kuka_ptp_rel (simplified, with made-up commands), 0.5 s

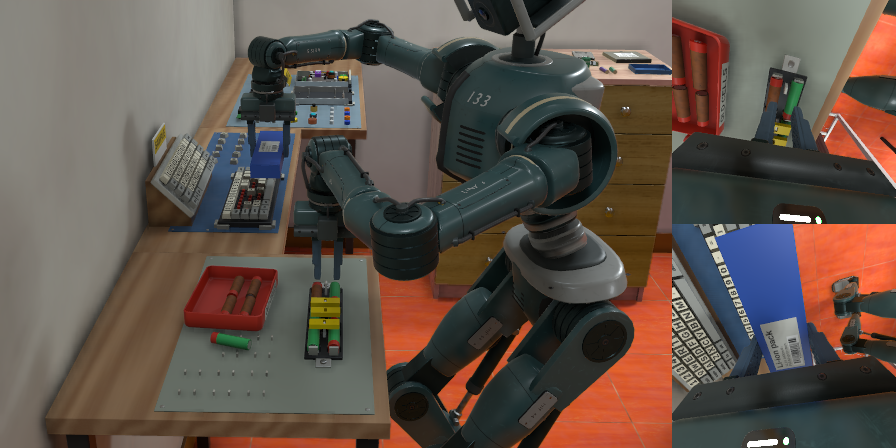R joints 100 70 -95 106 -85 94 -44, 428 -352 131, 0 0 -100, -98 18 0, 58. L joints 79 31 -84 116 81 -95 -16, 373 80 61, 1 1 -100, -98 18 0, 21. Torso joints 326. Base. Camera 581 1320 711, -16 -90 -41, -99 17 1

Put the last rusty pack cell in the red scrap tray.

R: GRIP(48.7)
L: PTP_REL {A1 -2.94, A2 -0.86, A3 -2.09, A4 -3.90, A5 -3.94, A6 2.86, A7 -2.76}
